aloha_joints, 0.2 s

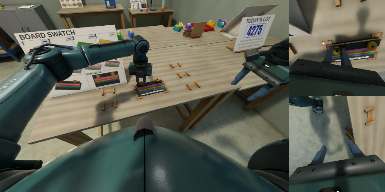R joints 136 82 -123 119 -78 99 116, 350 -371 151, 0 0 -100, 98 19 0, 70. L joints 86 13 -90 77 86 -89 58, 505 19 33, 0 0 -100, -10 -100 0, 24. Torso joints 377. Base. Head 0 52. Camera 105 0 419, 62 0 -78, 0 -100 0
[1.496, 0.227, -1.562, 1.342, 1.504, -1.549, 1.016, 0.21, 2.382, 1.423, -2.141, 2.079, -1.357, 1.720, 2.021, 0.63, 0.377, 0.000, 0.000, 0.000, 0.002, 0.899]

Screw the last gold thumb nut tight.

[1.497, 0.228, -1.570, 1.344, 1.505, -1.541, 0.538, 0.13, 2.378, 1.426, -2.144, 2.082, -1.362, 1.715, 2.021, 0.63, 0.380, 0.000, 0.000, 0.000, 0.002, 0.899]
